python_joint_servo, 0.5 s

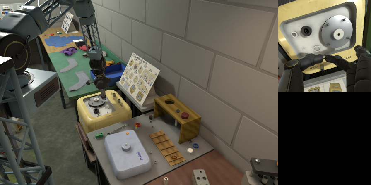R joints 4 66 -3 102 -6 4 -23, 703 -118 87, 13 -2 -99, 91 40 11, 4, tips 0 -16 157, 30 101 173, 0 12 160, -30 100 174. Torso joints 818. Camera -456 -643 878, 83 19 -52, 23 -97 0
arm.servo_j([0.067, 1.154, -0.047, 1.783, -0.098, 0.069, -0.402])
arm.gripper.move(0.004)
arm.move_thumb(0.000, -0.016, 0.157)
arm.move_index(0.030, 0.101, 0.173)
arm.move_middle(0.000, 0.012, 0.160)
arm.move_ring(-0.030, 0.100, 0.174)
torso.move(0.818)

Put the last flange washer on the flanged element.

arm.servo_j([0.014, 1.216, -0.056, 1.716, -0.068, 0.072, -0.359])
arm.gripper.move(0.000)
arm.move_thumb(0.000, -0.014, 0.156)
arm.move_middle(0.000, 0.008, 0.158)
arm.move_ring(-0.030, 0.101, 0.173)
